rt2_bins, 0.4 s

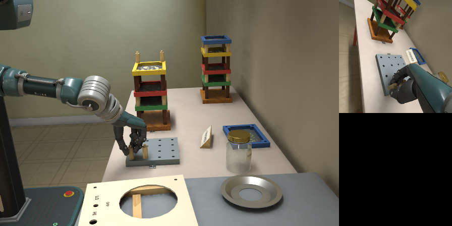R 495 -388 49, 0 0 -100, 72 69 0, 10, tips 15 33 124, 24 59 125, 6 59 125, -10 41 66, -21 39 60. Base. Camera 604 -1280 469, 1 94 -33, 100 -3 -4

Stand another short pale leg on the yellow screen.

0 132 138 154 128 128 128 255 129 139 124 126 124 126 127 125 125 128 128 125 129 128 126 128 128 128
